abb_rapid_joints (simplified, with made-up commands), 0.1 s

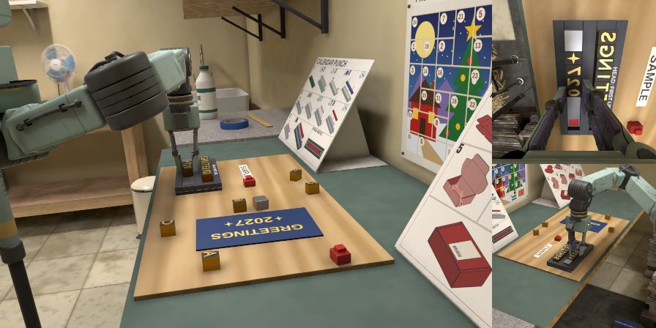R joints 46 103 -76 129 -71 92 -4, 557 131 907, 0 0 -100, 100 -1 0, 25. Torso joints 619. Camera 584 -831 1177, 12 95 -28, 99 -14 -7
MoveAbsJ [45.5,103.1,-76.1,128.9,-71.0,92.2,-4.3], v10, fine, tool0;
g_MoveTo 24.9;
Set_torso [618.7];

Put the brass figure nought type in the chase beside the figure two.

g_MoveTo 35.1;
